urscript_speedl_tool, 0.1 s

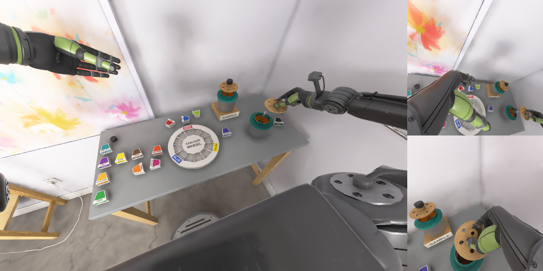R 337 400 493, -57 76 31, 45 -3 89, 10, tips 17 28 125, 15 61 126, 7 45 63, -10 42 57, -22 42 51. L -230 164 353, 85 48 21, 40 -31 -86, 96, tips 15 12 123, 21 -106 124, 4 -106 125, -13 -107 122, -28 -104 102. Base. Camera 608, 0 80 61, 100 0 0

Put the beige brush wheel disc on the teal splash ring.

speedl(in_tool([0.047, -0.036, 0.073, 0.00, 0.00, 0.00]), a=5) # right
rq_move(255) # right
set_thumb([0.000, 0.000, 0.000]) # right
set_index([0.000, 0.000, 0.000]) # right
set_middle([0.000, 0.000, 0.000]) # right
set_ring([0.000, 0.000, 0.000]) # right
set_little([0.000, 0.000, 0.000]) # right
speedl(in_tool([0.000, 0.000, 0.000, 0.00, 0.00, 0.00]), a=5) # left
rq_move(0) # left
set_thumb([0.000, 0.000, 0.000]) # left
set_index([0.000, 0.000, 0.000]) # left
set_middle([0.000, 0.000, 0.000]) # left
set_ring([0.000, 0.000, 0.000]) # left
set_little([0.000, 0.000, 0.000]) # left
set_base([0.000, 0.000, 0.00])
